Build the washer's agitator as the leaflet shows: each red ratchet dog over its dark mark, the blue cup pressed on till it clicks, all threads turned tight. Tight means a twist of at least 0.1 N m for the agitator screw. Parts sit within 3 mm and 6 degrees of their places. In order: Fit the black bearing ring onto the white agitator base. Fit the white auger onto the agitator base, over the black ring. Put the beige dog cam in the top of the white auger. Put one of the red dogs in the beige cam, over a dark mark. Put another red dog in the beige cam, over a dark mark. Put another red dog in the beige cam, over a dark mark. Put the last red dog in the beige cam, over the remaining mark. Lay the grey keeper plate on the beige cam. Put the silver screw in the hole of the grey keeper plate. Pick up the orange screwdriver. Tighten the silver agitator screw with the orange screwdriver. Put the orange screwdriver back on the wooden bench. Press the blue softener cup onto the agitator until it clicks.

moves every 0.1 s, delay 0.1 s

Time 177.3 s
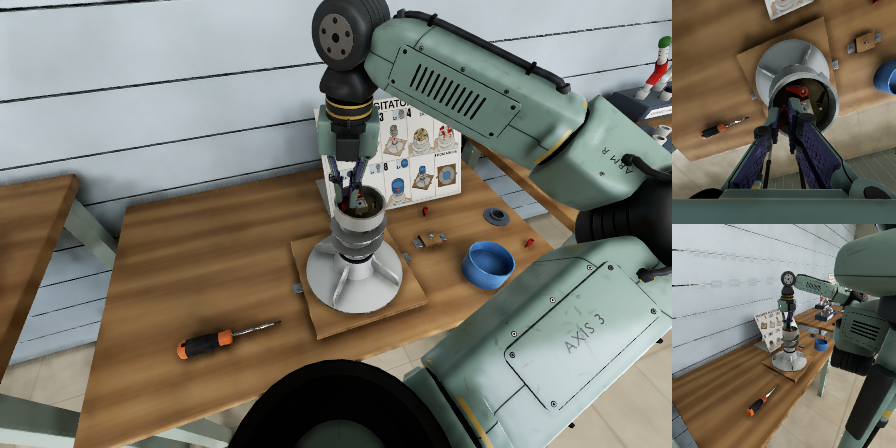C549 R506585342500600500600500495010e576549291 E502549

R500501499
hold
hold
hold
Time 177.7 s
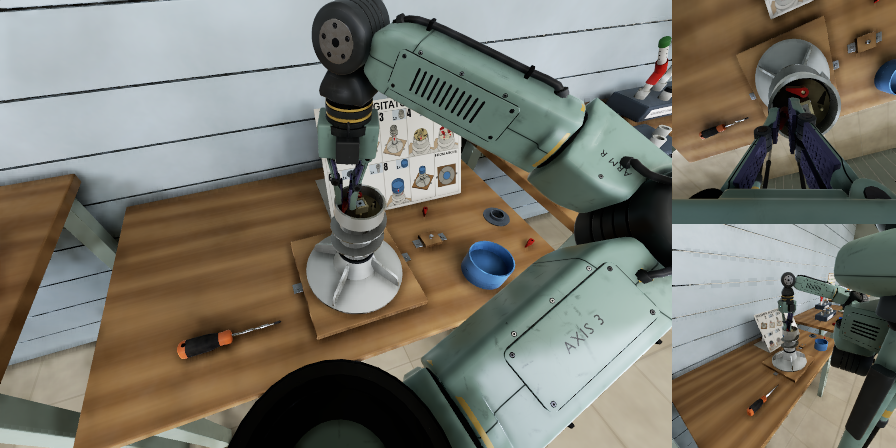C549 R506585342500600500600500495010e576549291 E502549

R500500500500500500508
hold
hold
hold
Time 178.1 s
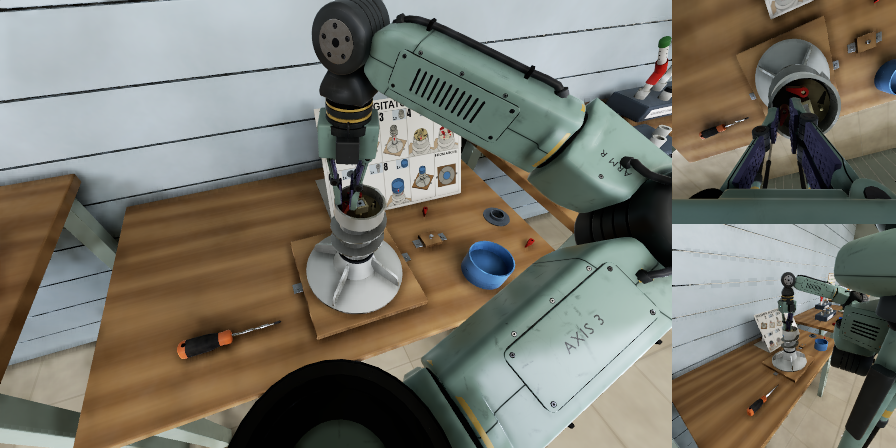C549 R506585342500600500600500495018e576549291 E502549

R500498501
R500493500
R505486501
R514479502500502500500e501490492
